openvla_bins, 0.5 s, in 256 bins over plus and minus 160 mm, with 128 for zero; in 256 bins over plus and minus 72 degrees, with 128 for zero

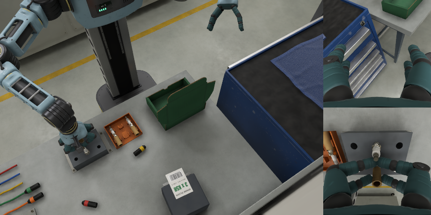R -288 131 950, 5 51 86, -86 46 -22, 0, tips 19 -7 108, 19 7 108, -19 14 109, -19 -15 109. L 272 -343 1116, -7 99 12, -92 -11 38, 112, tips 19 66 131, 19 -66 131, -19 -66 131, -19 66 131. Base. Camera 935, -5 -51 -86

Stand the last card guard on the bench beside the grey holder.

146 117 97 128 128 128 0 128 128 128 128 128 128 128 129 129 128 128 128 128 128 128 128 128 128 255 128 128 128 128 128 128 128 128 128 128 128 128 128 128 128
